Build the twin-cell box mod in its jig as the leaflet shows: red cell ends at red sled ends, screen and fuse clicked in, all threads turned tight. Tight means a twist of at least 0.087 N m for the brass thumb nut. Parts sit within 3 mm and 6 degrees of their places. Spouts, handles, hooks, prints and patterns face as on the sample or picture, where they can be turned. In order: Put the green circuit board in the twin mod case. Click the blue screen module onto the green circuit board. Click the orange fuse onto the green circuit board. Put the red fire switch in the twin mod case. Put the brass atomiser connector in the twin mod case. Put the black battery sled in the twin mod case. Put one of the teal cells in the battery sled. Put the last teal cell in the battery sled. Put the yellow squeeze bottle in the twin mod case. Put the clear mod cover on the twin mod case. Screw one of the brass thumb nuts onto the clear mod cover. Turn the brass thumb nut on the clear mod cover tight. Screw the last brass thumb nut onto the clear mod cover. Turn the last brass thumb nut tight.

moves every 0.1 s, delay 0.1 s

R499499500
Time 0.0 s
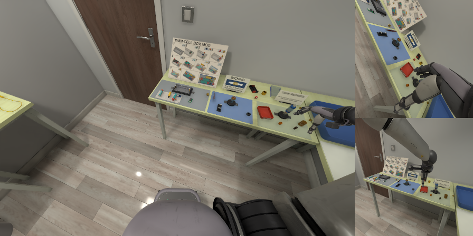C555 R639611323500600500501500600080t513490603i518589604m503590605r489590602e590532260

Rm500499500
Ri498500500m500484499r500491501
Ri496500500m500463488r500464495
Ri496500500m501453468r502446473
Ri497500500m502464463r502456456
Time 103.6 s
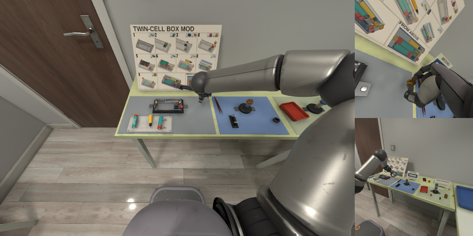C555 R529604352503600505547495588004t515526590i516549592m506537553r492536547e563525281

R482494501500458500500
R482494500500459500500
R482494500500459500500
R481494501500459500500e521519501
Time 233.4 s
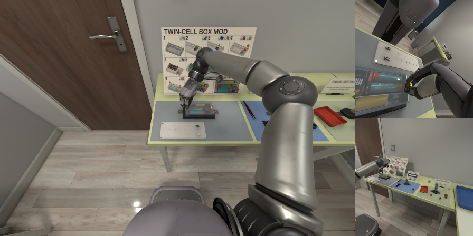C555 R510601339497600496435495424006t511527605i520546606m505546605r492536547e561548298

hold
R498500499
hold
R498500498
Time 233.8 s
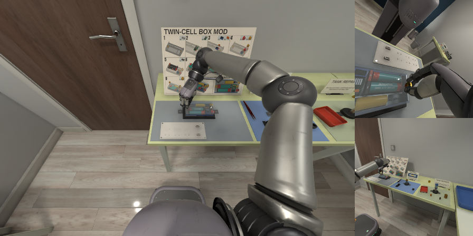C555 R510601339497600496435495424006t511527605i520546606m505546605r492536547e560548298

R499500498t503508498i499494498m500496499
R500499498
R501499498
Rt502510497i499494497m499496498
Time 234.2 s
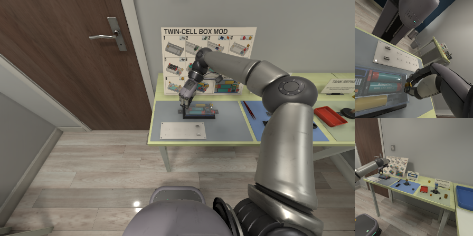C555 R510602339497600496435495424007t512526605i520546606m506546605r492536547e560548298

R502500499t502512496
R501500499t503513496i498494497m499495497
R500500499m500495497
R499499499
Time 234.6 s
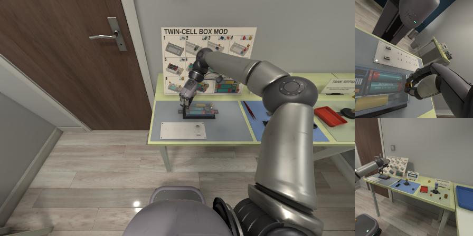C555 R510602339497600496435495424006t511527604i520546605m505546605r492536547e561548298

hold
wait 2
Re505509502
Re509517503
Re511523504
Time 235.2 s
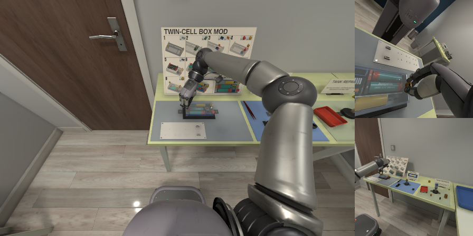C555 R510602339497600496436495424006t512527605i519546605m505546605r492536547e561548298

Re509523504
Re509526503
Re507526503
R500499498500507500500e511524501
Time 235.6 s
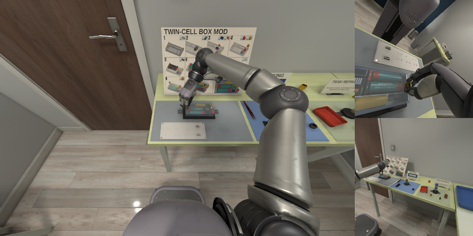C555 R510602339497600496435495424006t512527605i519546605m505546605r492536547e564556299

R500499499500527500500
R500499499500548500500
R500499498500562500500e551494468
R500499498500567500500
